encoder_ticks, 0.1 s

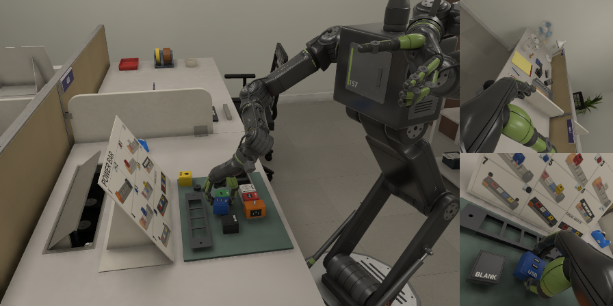R joints 57 16 -81 85 21 -92 99, 534 -70 60, 2 -1 -100, 85 -52 2, 39, tips 15 21 124, 23 75 125, 6 75 125, -10 40 60, -21 40 54. L joints 15 125 14 140 -119 78 15, 422 370 557, 99 -6 -14, -1 -94 34, 96, tips 15 12 123, 21 -106 124, 4 -106 125, -13 -107 122, -28 -104 102. Torso joints 439. Base. Camera 929 848 734, -37 -81 -46, -90 43 -1
2700,2235,1127,3015,2290,999,3177,39,15,21,124,23,75,125,6,75,125,-10,40,60,-21,40,54,2218,3466,2209,3636,698,2931,2220,96,15,12,123,21,-106,124,4,-106,125,-13,-107,122,-28,-104,102,439,0,0,2048

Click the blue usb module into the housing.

2735,2255,1136,3073,2324,952,3173,25,16,32,122,23,68,124,6,69,124,-10,40,58,-21,41,52,2218,3465,2209,3637,697,2931,2221,96,15,12,123,21,-106,124,4,-106,125,-13,-107,122,-28,-104,102,439,0,0,2048
